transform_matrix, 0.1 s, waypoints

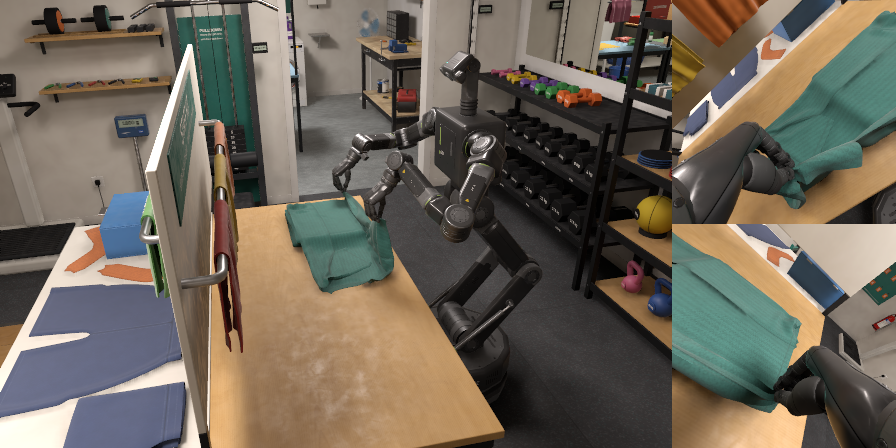R 421 -325 900, -4 0 -100, 100 4 -4, 0, tips 14 40 125, 21 50 126, 4 49 126, -13 47 122, -28 49 110. L 402 173 991, -13 0 -99, -99 5 13, 0, tips 14 -38 125, 21 -49 125, 5 -49 125, -12 -47 122, -28 -49 109. Base. Camera 869 1871 1837, -17 -88 -44, -98 20 -3
right matrix: -0.040 0.999 -0.035 0.421 0.999 0.040 0.000 -0.325 0.002 -0.035 -0.999 0.900; gripper: 0.000; thumb: 0.014 0.040 0.125; index: 0.021 0.050 0.126; middle: 0.004 0.049 0.126; ring: -0.013 0.047 0.122; little: -0.028 0.049 0.110
left matrix: -0.049 -0.991 -0.127 0.402 -0.999 0.049 0.004 0.173 0.002 0.127 -0.992 0.991; gripper: 0.000; thumb: 0.014 -0.038 0.125; index: 0.021 -0.049 0.125; middle: 0.005 -0.049 0.125; ring: -0.012 -0.047 0.122; little: -0.028 -0.049 0.109
base: 0.000 0.000 0.000

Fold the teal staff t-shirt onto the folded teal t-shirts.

right matrix: -0.040 0.997 -0.073 0.429 0.999 0.040 -0.006 -0.325 -0.003 -0.073 -0.997 0.899; thumb: 0.022 0.084 0.097; index: 0.018 0.024 0.111; middle: 0.005 0.035 0.118; ring: -0.013 0.048 0.122
left matrix: -0.049 -0.993 -0.108 0.425 -0.999 0.049 0.009 0.175 -0.003 0.108 -0.994 0.987; thumb: 0.022 -0.082 0.098; index: 0.018 -0.024 0.112; middle: 0.005 -0.037 0.118
